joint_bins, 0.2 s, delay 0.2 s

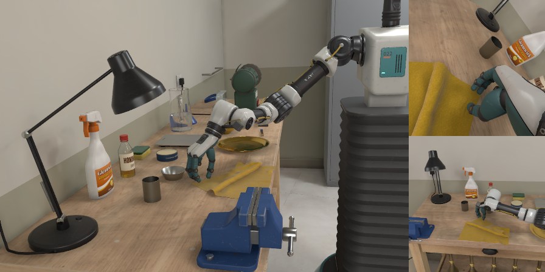R joints 25 46 68 22 -65 32, 492 -645 906, 1 -1 -100, 71 -71 1, 26, tips 15 27 124, 24 67 126, 6 68 126, -9 40 66, -21 39 60. Torso joints 370. Camera 1642 -343 1362, -94 -24 -26, -23 97 -6

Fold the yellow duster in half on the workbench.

129 127 126 126 130 127 70 128 128 128 128 128 128 128 128 128 128 128 128 128 128 128 128
